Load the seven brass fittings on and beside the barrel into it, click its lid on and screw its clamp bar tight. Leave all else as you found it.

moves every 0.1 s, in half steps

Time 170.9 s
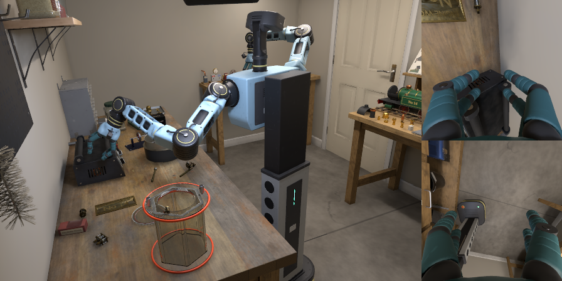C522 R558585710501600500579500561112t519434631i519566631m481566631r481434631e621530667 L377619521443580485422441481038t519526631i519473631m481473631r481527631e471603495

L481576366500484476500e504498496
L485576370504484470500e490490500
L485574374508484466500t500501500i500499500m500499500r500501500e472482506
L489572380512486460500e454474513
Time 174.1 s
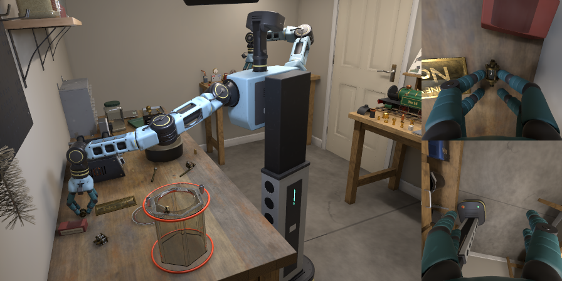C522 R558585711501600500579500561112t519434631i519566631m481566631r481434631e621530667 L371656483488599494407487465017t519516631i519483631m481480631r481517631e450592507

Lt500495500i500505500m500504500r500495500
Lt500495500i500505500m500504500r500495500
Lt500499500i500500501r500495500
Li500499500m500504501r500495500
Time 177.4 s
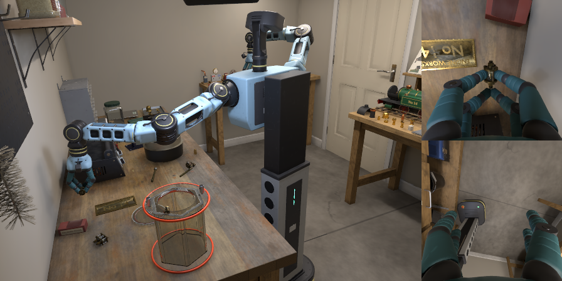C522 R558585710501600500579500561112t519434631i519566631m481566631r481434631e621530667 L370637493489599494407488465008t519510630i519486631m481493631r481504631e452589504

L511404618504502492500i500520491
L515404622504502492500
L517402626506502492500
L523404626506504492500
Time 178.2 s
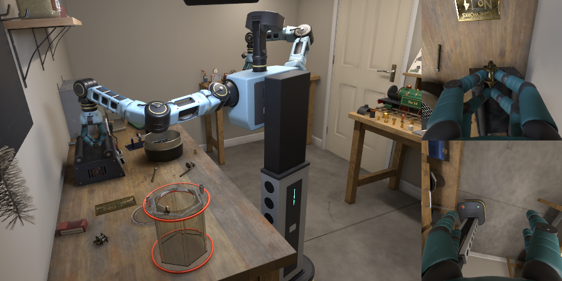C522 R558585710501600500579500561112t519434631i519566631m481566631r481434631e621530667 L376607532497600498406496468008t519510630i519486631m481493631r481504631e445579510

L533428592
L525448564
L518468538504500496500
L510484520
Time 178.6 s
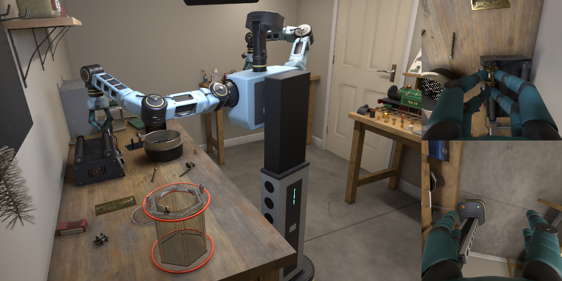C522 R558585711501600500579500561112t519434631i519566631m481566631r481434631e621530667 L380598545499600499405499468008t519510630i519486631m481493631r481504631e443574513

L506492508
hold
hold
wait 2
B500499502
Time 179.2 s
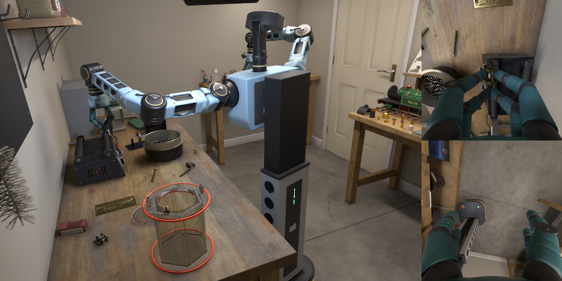C522 R558585710501600500579500561112t519434631i519566631m481566631r481434631e621530667 L380597546500600500405500468008t519510630i519486631m481493631r481504631e442574514

B498497511
B495493527
B492488544
B490483558
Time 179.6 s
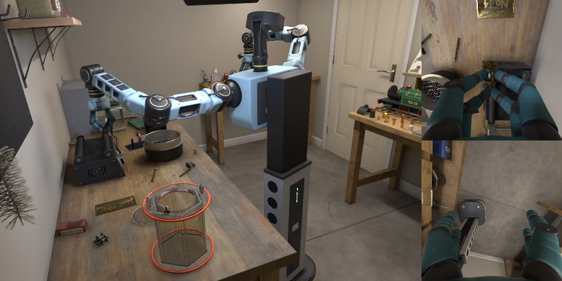C522 R553585711501600499576500565112t519434631i519566631m481566631r481434631e618530671 L384597538500600500407500463008t519510630i519486631m481493631r481504631e450574506

B489480567
B488479572
B488479572
B489481567
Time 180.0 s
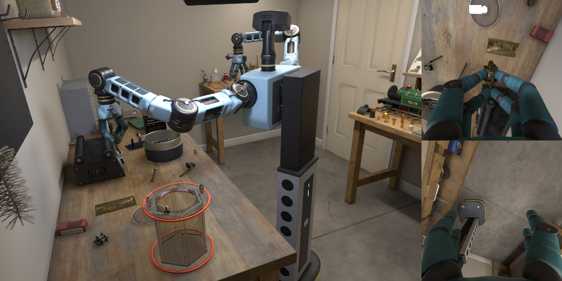C522 R535585708501600500561500580112t519434631i519566631m481566631r481434631e606530683 L407597503500600500417500444008t519510630i519486631m481493631r481504631e474574488

B491484558
B493488545
B495492529
B498497514
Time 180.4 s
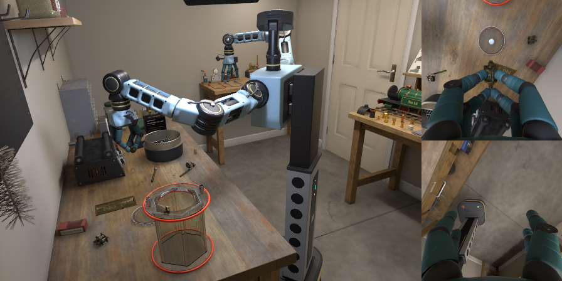C522 R522585705501600500549500587112t519434631i519566631m481566631r481434631e597530689 L424597484500600500426500433008t519510630i519486631m481493631r481504631e493574478

B500500512
B503502523
B504504541
B506505556
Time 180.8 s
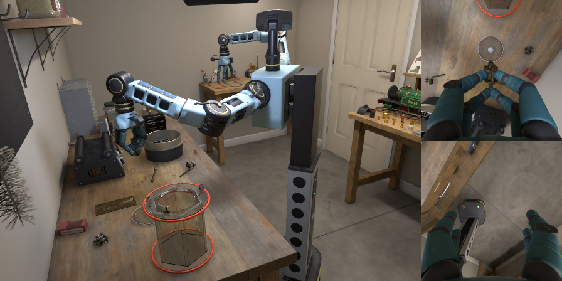C522 R513585701501600500543500590112t519434631i519566631m481566631r481434631e589530690 L429597474500600500430500429008t519510630i519486631m481493631r481504631e499574473

B506506567
B507507572
B507507573
Lt500489496i500521490 B507506569
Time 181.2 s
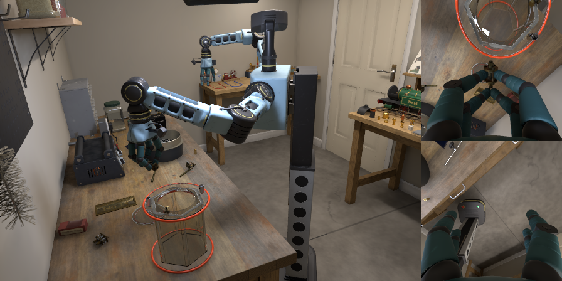C522 R486585685501600500525500597112t519434631i519566631m481566631r481434631e563530689 L449597446500600500445500416008t519510630i519486631m481493631r481504631e517574459

B506505561
B505505549
B503503534
B502501517
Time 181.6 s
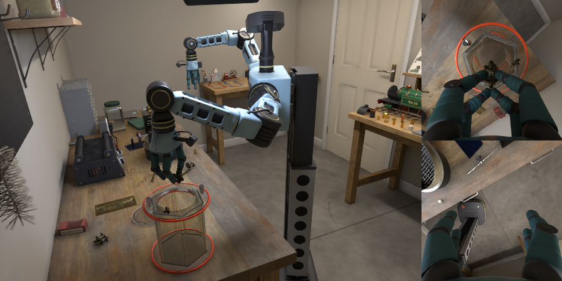C522 R470585671501600500511500599112t519434631i519566631m481566631r481434631e544530686 L465597429500600500458500409008t519511631i519487631m481493631r481504631e533574451

L504498504498500500500
hold
hold
hold
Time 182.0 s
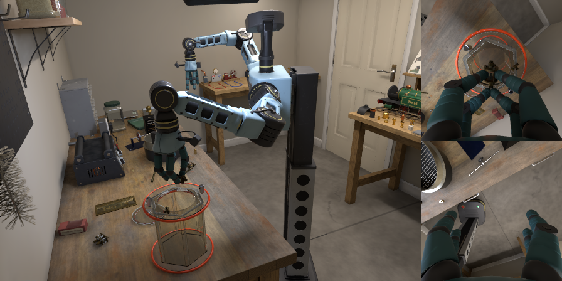C522 R468585670501600500510500600112t519434631i519566631m481566631r481434631e543530686 L468597428500600499459499409008t519511631i519487631m481493631r481504631e534574451

hold
L500510500
L500522504
L498542506
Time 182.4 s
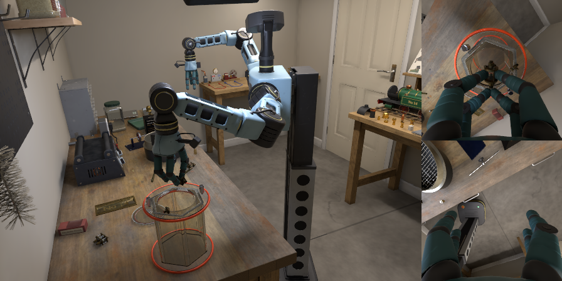C522 R468585669501600500510500600112t519434631i519566631m481566631r481434631e543530686 L467598427500600500459500409008t519511631i519487631m481493631r481504631e534574450

L500558506
L500566504
L500564502
L502558500
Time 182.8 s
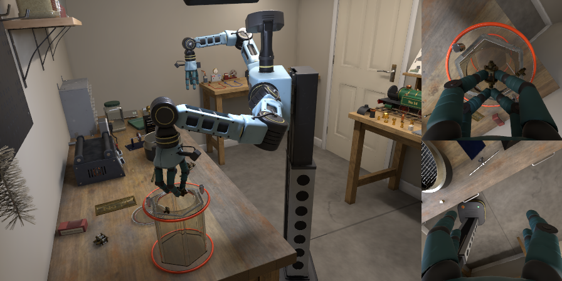C522 R468585669501600500510500600112t519434631i519566631m481566631r481434631e543530686 L467608428500600499459500409008t519511631i519487631m481493631r481504631e536577450

L502552502
L504540502
L502528502t500491496i500515493m500514493r500485492
L502514502t500497499i500505498m500505498r500495498
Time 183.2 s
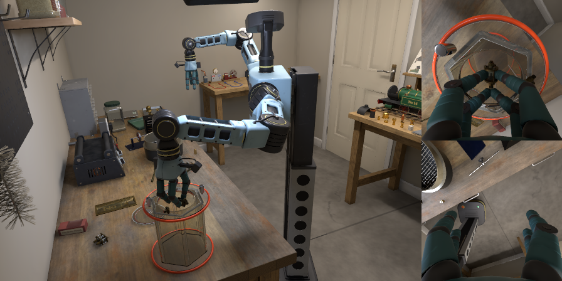C522 R468585669501600500510500600112t519434631i519566631m481566631r481434631e543530686 L467616428500600500459500409008t519511631i519487631m481493631r481504631e538579450

L502506502t500501500i500499500m500499500r500501500
Lt500503500i500497500m500497500r500503500
Lt500505500i500495500m500495500r500505500
Lt500516500i500484500m500484500r500519500
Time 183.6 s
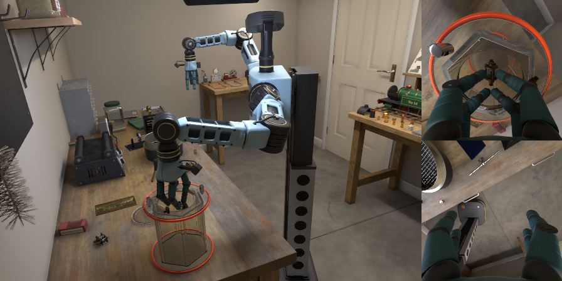C522 R468585669501600500510500600112t519434631i519566631m481566631r481434631e543530686 L467617428500600500459500409013t519514631i519484631m481491631r481506631e538579450

Lt500512500i500488500
Lt500507500i500495500m500488500r500514500
hold
hold
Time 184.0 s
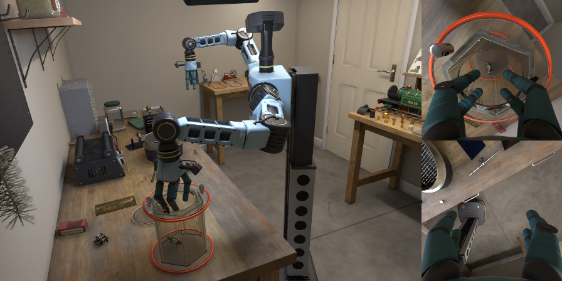C522 R468585669501600500510500600112t519434631i519566631m481566631r481434631e543530686 L467617428500600500459500409036t519526631i519474631m481475631r481524632e538579450

hold
hold
hold
hold
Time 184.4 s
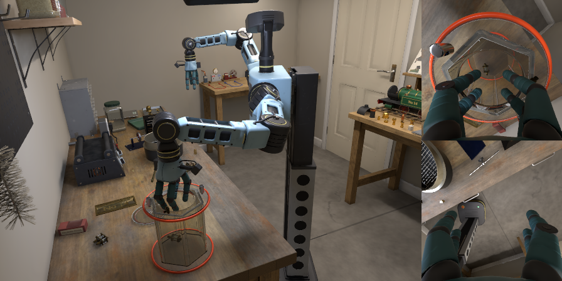C522 R468585669501600500510500600112t519434631i519566631m481566631r481434631e543530686 L467617428500600500459500409035t519526631i519475631m481475631r481525632e538579450

hold
hold
hold
hold
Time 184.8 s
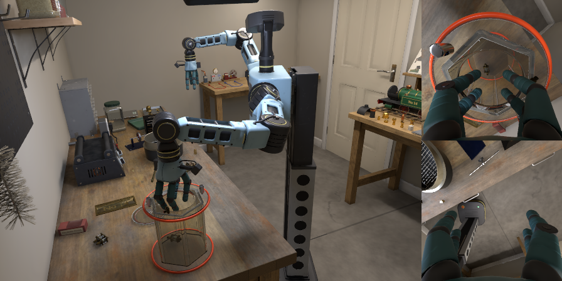C522 R468585669501600500510500600112t519434631i519566631m481566631r481434631e543530686 L467617428500600500459500409035t519526631i519475631m481474631r481525632e538579450

hold
hold
hold
hold
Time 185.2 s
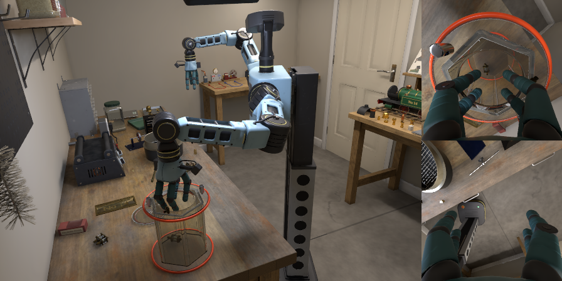C522 R468585669501600500510500600112t519434631i519566631m481566631r481434631e543530686 L467617428500600500459500409035t519526631i519475631m481474631r481525632e538579450

hold
hold
hold
hold
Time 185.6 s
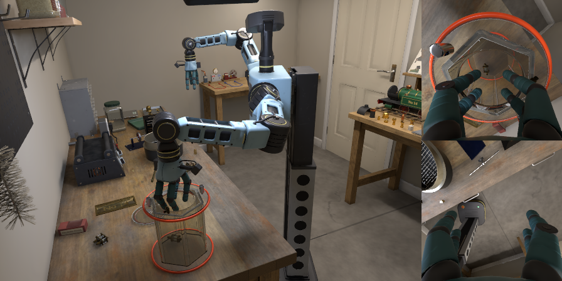C522 R468585669501600500510500600112t519434631i519566631m481566631r481434631e543530686 L467617428500600500459500409035t519526631i519475631m481474631r481525632e538579450

hold
hold
hold
hold
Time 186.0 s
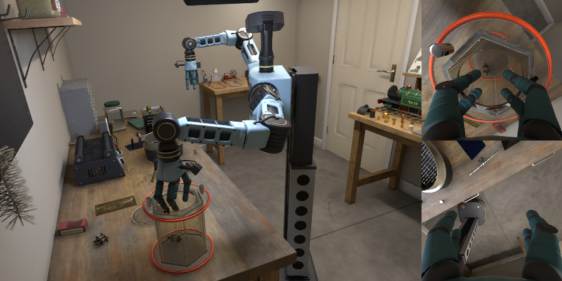C522 R468585669501600500510500600112t519434631i519566631m481566631r481434631e543530686 L467617428500600500459500409035t519526631i519475631m481474631r481525632e538579450

hold
hold
L502488502
L502474502t500505500i500495500m500495500r500506500
L494448502500496502500t500507500i500493500m500493500r500508500
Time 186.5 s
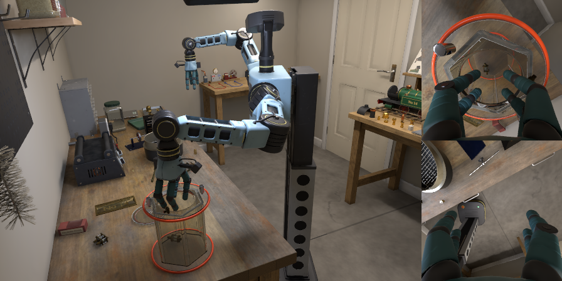C522 R468585669501600500510500600112t519434631i519566631m481566631r481434631e543530686 L467615428500600500459500409039t519528631i519473631m481472631r481527632e538578450

L480426504498490504500
L444418509494476510500
L408424517490462516500
L376440525486448524500
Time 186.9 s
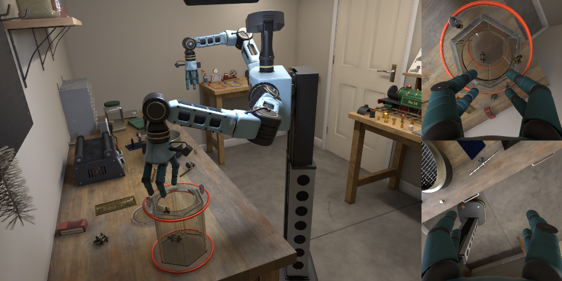C522 R468585669501600500510500600112t519434631i519566631m481566631r481434631e543530686 L460604428496600497469496405048t519532631i519468631m481468631r481532632e531573451

L360458532486438528500e420438529
L356490536486432534500e426456529
L362522536488428540500e440470527
L380562535492430542500
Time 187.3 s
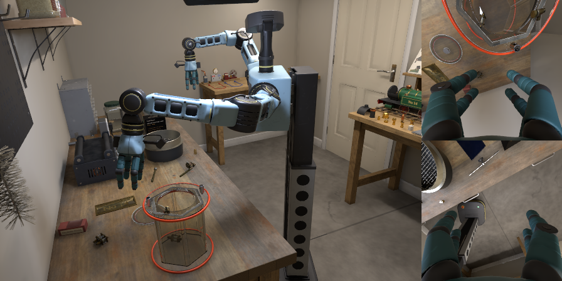C522 R468585669501600500510500600112t519434631i519566631m481566631r481434631e543530686 L434602434482597484510486402048t519532631i519468631m481468631r481533632e519565455

L398594531496434544500
L416618529498438544500
L424630527498440544500
L430634527500442544500
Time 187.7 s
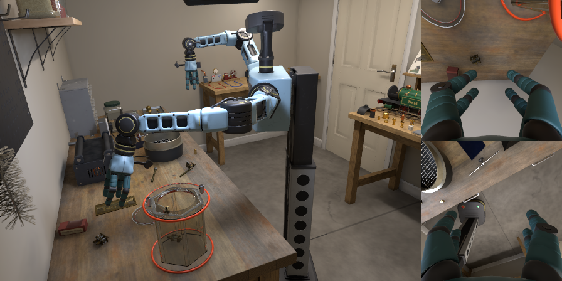C522 R468585669501600500510500600112t519434631i519566631m481566631r481434631e543530685 L419619438468591472546489412048t519532631i519468631m481468631r481533632e514567457

L432634527500444544500
L436632527500446542500
L440624527500450540500
L452600521500460532500
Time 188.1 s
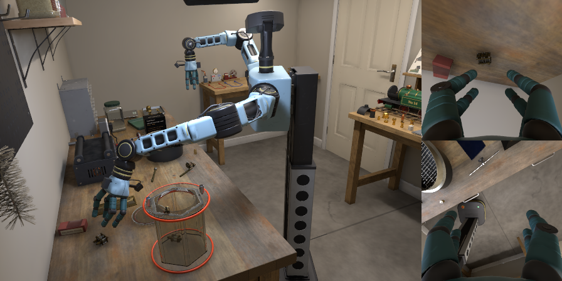C522 R468585669501600500510500600112t519434631i519566631m481566631r481434631e543530685 L408640441459582461571502430048t519532631i519468631m481468631r481533632e506572462

L468574518500472524500
L484542510500484516500
L496520506500492508500
L500506502
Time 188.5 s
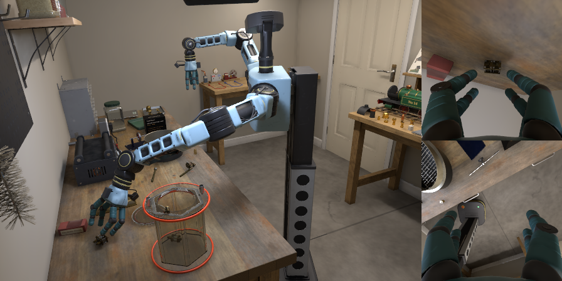C522 R468585669501600500510500600112t519434631i519566631m481566631r481434631e543530686 L404647443456579456577508437048t519532631i519468631m481468631r481533632e500575466

hold
hold
hold
Lt500502500i500498500m500498500r500502500
Lt500510502i500490502m500490502r500510502
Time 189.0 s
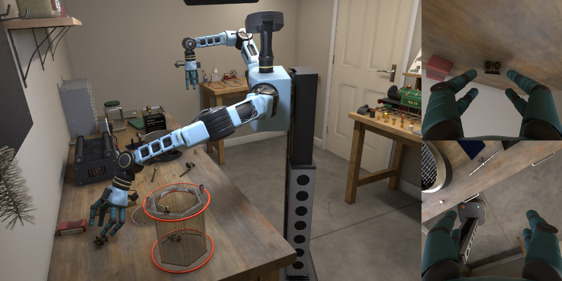C522 R468585669501600500510500600112t519434631i519566631m481566631r481434631e543530685 L404647443457579456578508437049t519533631i519468631m481468631r481533632e500575466

Lt500521502i500478502m500478502r500522502
Lt500528500i500471500m500471500r500528500
Lt500522498i500475498m500475498r500524498
Lt500513497r500515497
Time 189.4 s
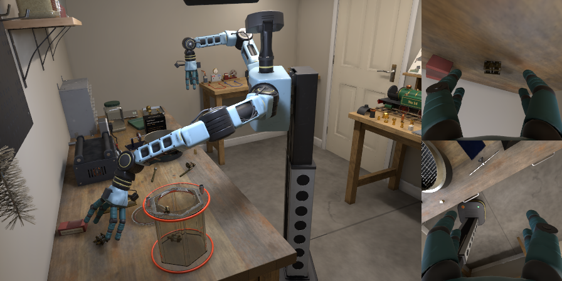C522 R468585669501600500510500600112t519434631i519566631m481566631r481434631e543530686 L404647443457579456578508437108t519562632i519439632m481438632r481561633e500575466

hold
hold
Lt500501500
Lt500487501i500512500m500511500r500488500
Lt500487500
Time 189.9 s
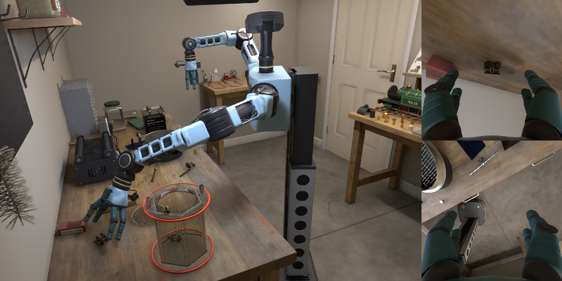C522 R468585669501600500510500600112t519434631i519566631m481566631r481434631e543530686 L404647443457579456578508437110t519563631i519437631m481436632r481563631e500575466

Lt500489500i500511500m500511500r500489500
Lt500490499i500510499m500510499r500490499
Lt500489495i500511498m500510499r500489498
Lt500488491i500511494m500510497r500489494
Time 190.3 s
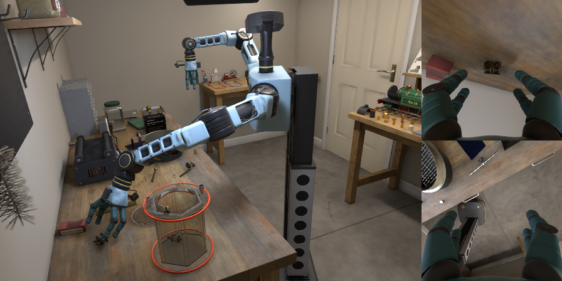C522 R468585669501600500510500600112t519434631i519566631m481566631r481434631e543530685 L404647443457579456578508437078t519546630i519452631m481451631r481548631e500575466

Lt500483484i500513487m500511489r500487487
Lt500494492i500515484m500516484r500485484
Lt500495493i500505492m500511487r500495492
Lt500497496i500505494m500505493r500495494
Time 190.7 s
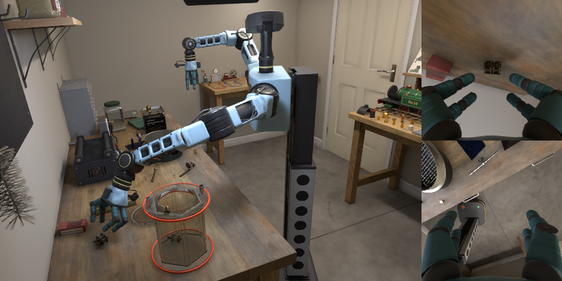C522 R468585669501600500510500600112t519434631i519566631m481566631r481434631e543530686 L404647443457579456578508437050t519533617i519467617m481468617r481533617e500575466

Lt500500499i500500499m500498501r500501500
Lt500497500i500506498m500503500r500494498
Lt500500499i500501499m500501498r500499499
Lt500496498i500505498m500506497r500495498
Lt500494497i500508497m500509496r500492497
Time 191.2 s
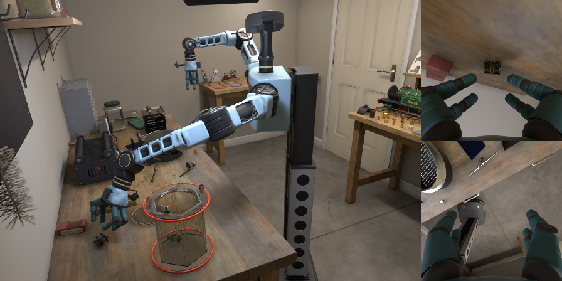C522 R468585669501600500510500600112t519434631i519566631m481566631r481434631e543530686 L404647443457579456578508437043t519530614i519470615m481469616r481530615e500575466

Lt500491496i500512495m500512495r500488495
L500502498t500496500i500507499m500507499r500493499
L496510494t500510511i500491511m500491511r500509511
L490524486500502500500t500508503i500490503m500491503r500509503
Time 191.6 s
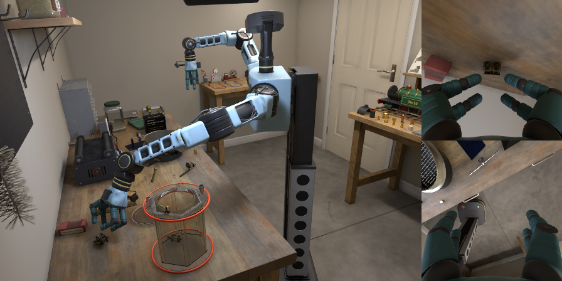C522 R468585669501600500510500600112t519434631i519566631m481566631r481434631e543530686 L404648442457579456578508437032t519526616i519478615m481477616r481523615e500576467

L480540476500504502500t500506500i500490501m500491500r500510500
L476548472500506502500t500503498i500496498m500496498r500505498
L478544474t500498499i500504497m500504497r500497497
L484534480t500499499i500501499m500500499r500499499
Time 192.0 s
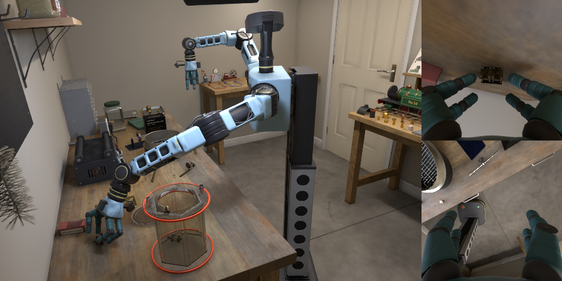C522 R468585669501600500510500600112t519434631i519566631m481566631r481434631e543530686 L400655438455579458576509436044t519531616i519471616m481471616r481530616e495581471

L490522488t500495498i500506498m500506498r500494498
L494512494t500500499i500498500m500498500r500502500
Lt500498500i500503498m500504498r500496498
L498508498500500500500t500501499i500498498m500498498r500502498
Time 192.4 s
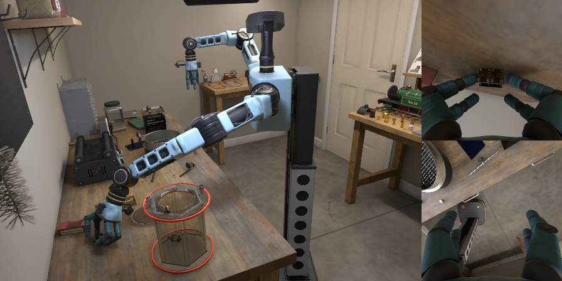C522 R469585670501600500509500600112t519434631i519566631m481566631r481434631e543530686 L399657437455579458576508435040t519529614i519472614m481472615r481528614e493584474

Lt500497496i500502496m500502496r500498496
Lt500492495i500507495m500506495r500493495
Lt500491497m500508496
Lt500490499i500508498m500508498r500492498
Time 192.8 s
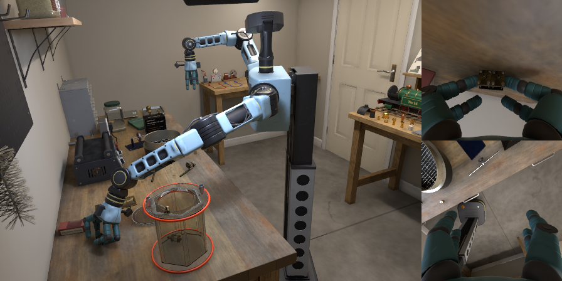C522 R468585669501600500510500600112t519434631i519566631m481566631r481434631e543530685 L399658436456579458576508435027t519521609i519478610m481478610r481522610e493584475

Lt500495500i500506499m500506499r500494499
Lt500501499i500501499m500506499r500494499
Lt500502499m500506499r500495499
Lt500498499i500503498m500501499r500499499
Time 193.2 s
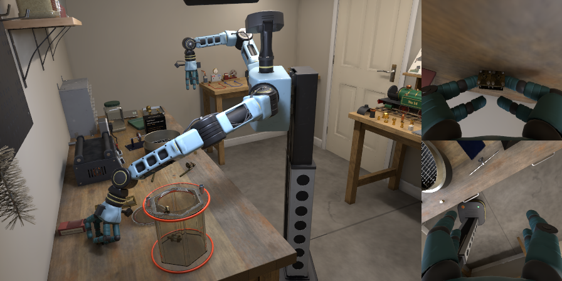C522 R468585669501600500510500600112t519434631i519566631m481566631r481434631e543530686 L399658437455579458576508435027t519521609i519478610m481484609r481516609e493584474

Lt500494498i500507496m500504497r500496497
Lt500492496i500511494m500506495r500494495
Lr500494496
L502494502t500493497
L502486502m500502499
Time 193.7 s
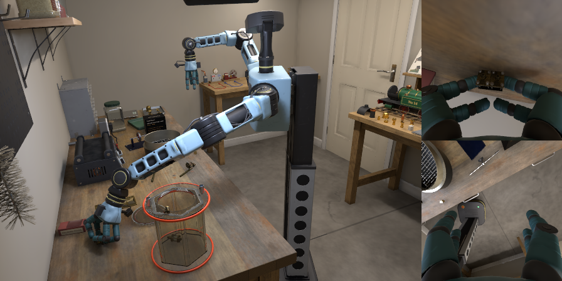C522 R468585669501600500510500600112t519434631i519566631m481566631r481434631e543530686 L399658436455579458576508435024t519519608i519479609m481490605r481510605e493584474

L504466502r500499500
L504446500t500496498i500508496m500497502r500503502
L504436500i500506497m500496503r500504503
L504440502i500507497r500503502
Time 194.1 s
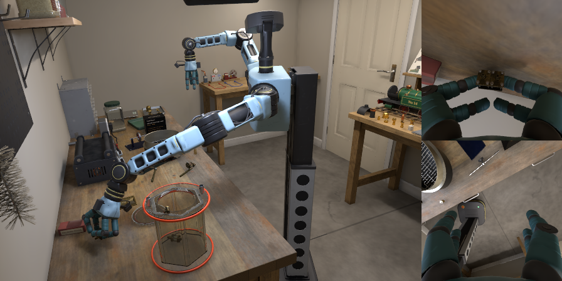C522 R468585669501600500510500600112t519434631i519566631m481566631r481434631e543530686 L399653437455579458576508435024t519519609i519479610m481490605r481511605e494581472

L504460502i500508496m500499501r500500501
L502478502t500495497i500510495m500502499r500498499
Lt500494497i500511494m500503498r500497498
Li500512493m500503497
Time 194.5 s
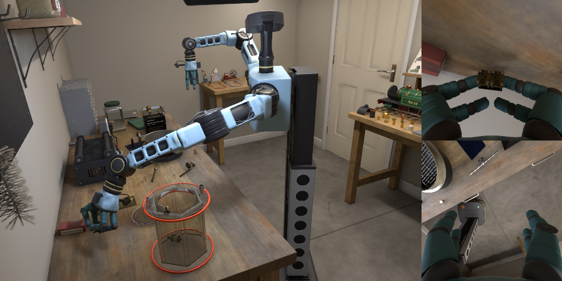C522 R468585669501600500510500600112t519434631i519566631m481566631r481434631e543530686 L399647437455579458576508435024t519518609i519479610m481489606r481511606e496578471

Lt500493496m500503498r500497498
Li500512493
L508490500
L516478498502500496500
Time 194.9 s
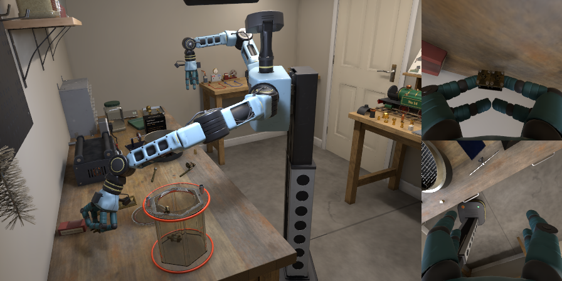C522 R468585669501600500510500600112t519434631i519566631m481566631r481434631e543530686 L399646437455579458576508435023t519518609i519479610m481492604r481508604e496578470

L534454494508500492500
L552426491514500486500
L572400485518498482500
L584382481520498478500
